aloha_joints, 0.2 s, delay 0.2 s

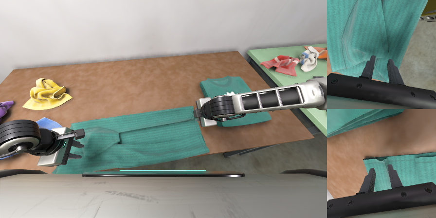R joints 78 49 -118 126 -144 64 -4, 368 -166 866, 37 5 -93, -91 -16 -38, 31. L joints 68 98 -112 141 -127 61 -31, 197 339 879, 3 1 -100, -99 -13 -3, 31. Torso joints 479. Base. Head 0 58. Camera 109 0 1338, 53 0 -85, 0 -100 0
[1.190, 1.719, -1.960, 2.464, -2.213, 1.064, -0.534, 0.28, 1.369, 0.856, -2.051, 2.203, -2.508, 1.114, -0.074, 0.29, 0.479, 0.000, 0.000, 0.000, -0.001, 1.011]

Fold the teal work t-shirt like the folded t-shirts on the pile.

[1.230, 1.711, -1.846, 2.489, -2.032, 1.192, -0.805, 0.31, 1.527, 0.872, -2.072, 2.228, -2.210, 1.093, -0.410, 0.32, 0.479, 0.000, 0.000, 0.000, -0.002, 1.010]
